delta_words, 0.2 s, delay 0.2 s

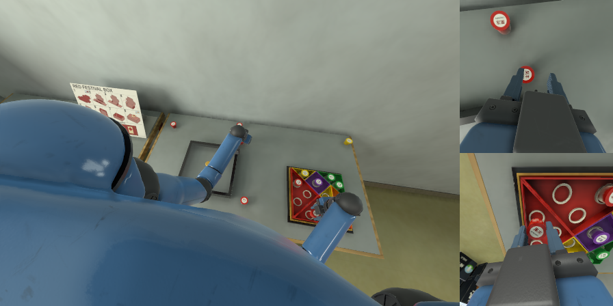R 407 766 107, 0 100 0, -2 0 100, 40. L 94 785 541, 25 87 43, 87 -1 -49, 50. Base. Camera 850, 0 87 49, 100 0 0

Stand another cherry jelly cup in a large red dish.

R right 0 close 2 L left 15 down 4 away 16 tipaway 0 B500500500
